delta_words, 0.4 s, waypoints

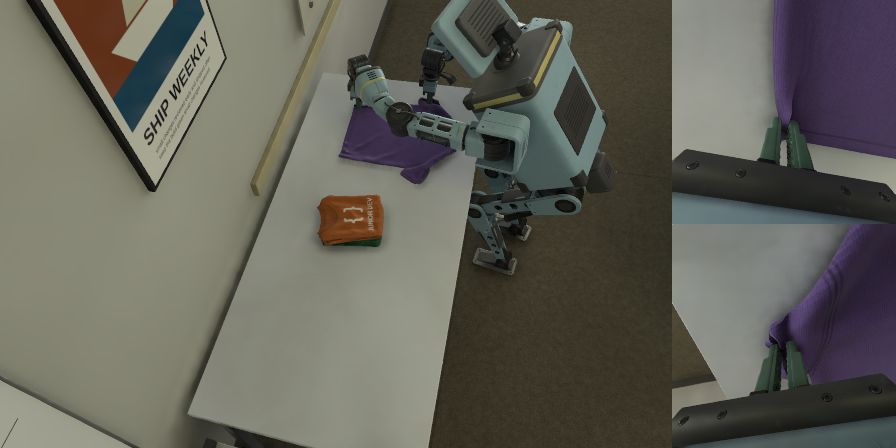R 216 1622 1649, -1 100 -1, -25 -1 -97, 9. L -70 1623 1654, -6 100 3, -27 1 -96, 9. Base. Camera 1638, -9 83 55, 99 10 0

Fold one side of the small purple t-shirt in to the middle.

R left 2 down 3 near 5 tipaway 0 close 3 L left 2 down 4 near 6 cw 1 close 3 B500500500
